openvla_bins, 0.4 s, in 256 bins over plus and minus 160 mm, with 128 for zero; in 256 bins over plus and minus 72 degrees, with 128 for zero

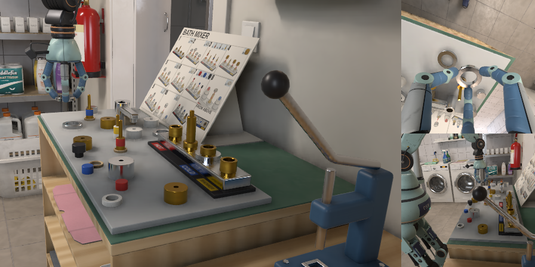R -361 -105 1131, -5 95 30, -29 -30 91, 46, tips 0 -30 146, 28 16 146, -26 15 146. Base. Camera 325, 5 -96 -28

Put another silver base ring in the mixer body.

162 121 106 127 131 129 55 128 128 128 128 128 128 128 128 128 128 128 128
